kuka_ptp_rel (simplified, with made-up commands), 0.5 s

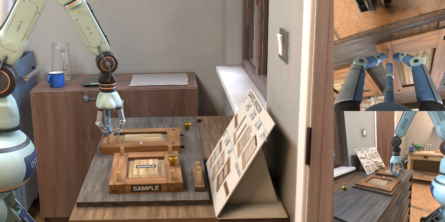R joints -9 14 132 -3 25 -33, 329 56 93, 0 0 -100, 71 71 0, 19, tips 0 -18 147, 15 9 147, -15 8 147. Torso joints 265. Base. Camera 532 -1832 672, 0 97 -26, 100 -1 -2

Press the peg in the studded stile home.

PTP_REL {A1 -0.78, A2 3.61, A3 -1.41, A4 -0.60, A5 -2.07, A6 1.36}
GRIP(19.0)
